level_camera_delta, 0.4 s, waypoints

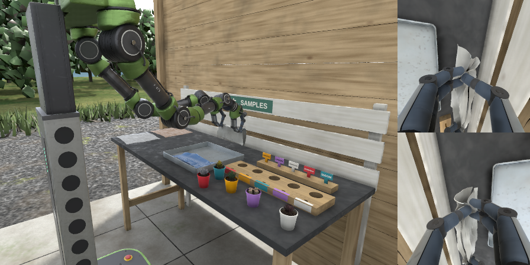R 243 355 1456, 31 92 23, -74 39 -55, 0, tips 0 6 141, 12 18 144, -12 16 145. L 137 356 1590, 31 92 23, 74 -39 54, 0, tips 0 4 141, 12 -7 144, -12 -7 144. Base. Camera 1320, 0 25 97, 100 1 0

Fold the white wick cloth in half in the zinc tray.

R500503500t500521485i500484494m500477490 L500503500t500481488i500518491m500517491 B500500500
